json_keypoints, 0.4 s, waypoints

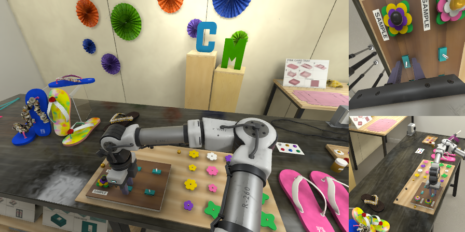R 520 304 43, 0 0 -100, 99 16 0, 28. Base. Camera 254 30 555, 80 29 -53, 34 -94 0
{"arm": {"points": [520.6, 304.5, 162.9, 496.6, 300.5, 42.9, 543.9, 308.2, 42.8]}, "base": [0.0, 0.0, 0.000]}

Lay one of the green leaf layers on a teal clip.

{"arm": {"points": [523.2, 299.2, 190.8, 484.8, 292.5, 71.0, 560.6, 305.5, 70.7]}, "base": [-0.2, -0.1, 0.000]}
